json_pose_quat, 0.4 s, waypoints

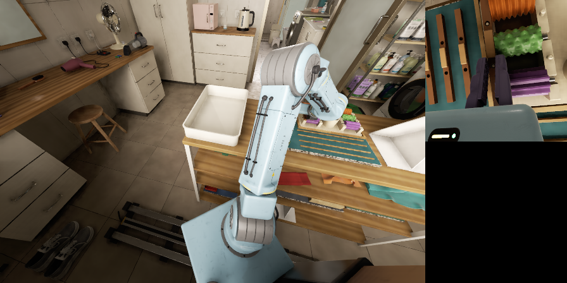R 337 -517 65, 58 -49 -65, -65 -76 0, 10. Base. Camera 11 151 493, 60 -28 -75, -43 -91 0
{"arm": {"position": [0.337, -0.517, 0.065], "rotation": [0.144, 0.853, -0.314, 0.392], "gripper": 0.010}, "base": [0.000, 0.000, 0.000]}

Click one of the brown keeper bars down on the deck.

{"arm": {"position": [0.337, -0.517, 0.067], "rotation": [0.140, 0.851, -0.316, 0.396], "gripper": 0.000}}
